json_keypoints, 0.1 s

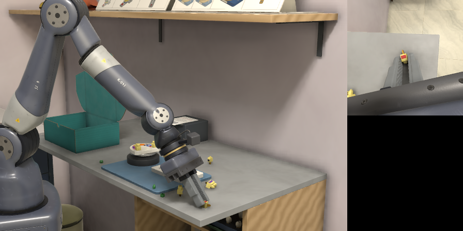R 486 -273 17, 37 -42 -83, -75 -66 0, 14. Camera 72 -1333 480, 30 93 -22, 95 -31 0
{"arm": {"points": [441.9, -222.6, 117.1, 498.4, -261.5, 17.2, 473.1, -283.8, 17.3]}}

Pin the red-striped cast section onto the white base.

{"arm": {"points": [442.0, -222.7, 116.9, 496.8, -263.1, 17.1, 475.3, -282.2, 17.1]}}
